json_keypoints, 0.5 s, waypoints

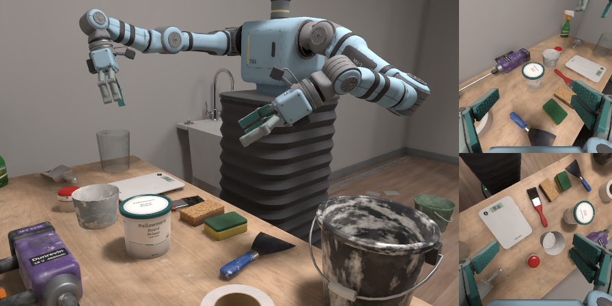R 549 -112 292, -9 32 -94, 54 81 22, 120. L 461 313 268, 61 -57 -56, -69 -72 -2, 120. Camera 946 840 435, -62 -73 -28, -76 65 1
{"right": {"points": [560.3, -149.5, 405.7, 511.6, -168.5, 277.0, 586.8, -54.6, 307.8]}, "left": {"points": [388.1, 381.2, 334.9, 412.8, 262.6, 266.8, 509.4, 363.9, 269.3]}}

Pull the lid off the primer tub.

{"right": {"points": [558.2, -120.5, 425.1, 492.9, -99.2, 304.3, 600.4, -17.7, 341.6]}, "left": {"points": [486.8, 327.3, 378.6, 499.7, 212.7, 301.0, 602.4, 307.8, 304.1]}}
